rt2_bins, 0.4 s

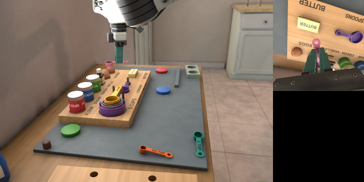R 794 -157 130, 7 2 -100, -43 90 -1, 12. Base. Camera 502 810 436, 20 -89 -41, -98 -20 -4

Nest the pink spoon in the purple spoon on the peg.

0 117 146 124 127 132 188 230 128 128 128
